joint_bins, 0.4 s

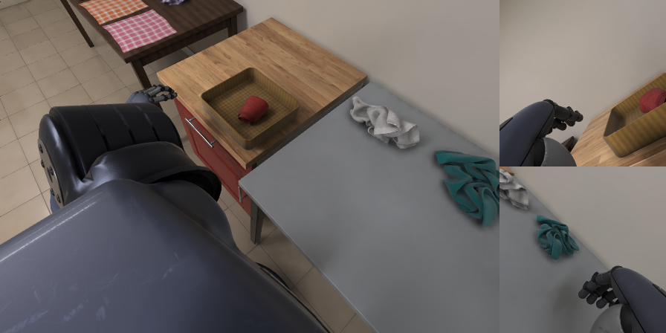R joints 24 91 -46 119 55 -27 33, 476 -376 983, 17 5 -98, 95 25 17, 59, tips 15 10 125, 21 84 126, 4 84 126, -12 85 122, -27 87 109. L joints -29 11 73 90 112 -60 -84, 227 624 908, 70 12 -71, -69 -12 -71, 96, tips 15 12 123, 21 -104 125, 4 -106 125, -13 -107 122, -28 -103 103. Torso joints 765. Base. Head 50 60. Camera 93 51 1459, 32 38 -87, 77 -64 0

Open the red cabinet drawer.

134 136 137 134 151 119 116 158 128 128 128 128 128 128 128 128 128 128 128 128 128 128 128 128 128 128 130 128 128 130 255 128 128 128 128 128 128 128 128 128 128 128 128 128 128 128 105 128 128 128 128 128
